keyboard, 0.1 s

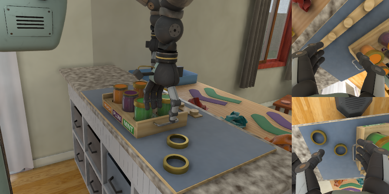R 60 259 612, -1 100 0, -47 -1 88, 86, tips 0 -52 144, 23 51 146, 0 51 147, -23 50 147. L 57 234 1090, 0 100 0, -22 0 -98, 86, tips 0 53 145, 23 -51 146, 0 -51 147, -23 -51 146. Camera 399, 1 34 94, 100 -4 0

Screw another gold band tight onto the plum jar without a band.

R> d6 f13 s14 q10
